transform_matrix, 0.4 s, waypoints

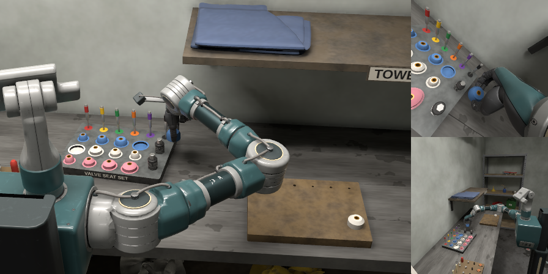R 626 -184 107, 3 0 -100, 99 10 3, 34, tips 15 22 124, 24 71 126, 6 70 125, -10 43 56, -22 42 51. Base. Camera -797 -336 1058, 83 3 -56, 5 -100 2
matrix: -0.100 0.995 0.030 0.626 0.995 0.100 -0.001 -0.184 -0.004 0.029 -1.000 0.107; gripper: 0.034; thumb: 0.015 0.022 0.124; index: 0.024 0.071 0.126; middle: 0.006 0.070 0.125; ring: -0.010 0.043 0.056; little: -0.022 0.042 0.051
base: 0.000 0.000 0.000

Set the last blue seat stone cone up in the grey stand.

matrix: -0.201 0.979 0.030 0.662 0.980 0.201 0.003 -0.093 -0.003 0.030 -1.000 0.106; gripper: 0.019; thumb: 0.016 0.038 0.120; index: 0.022 0.062 0.123; middle: 0.006 0.064 0.124; ring: -0.011 0.043 0.056; little: -0.021 0.040 0.052
base: 0.000 -0.001 0.000
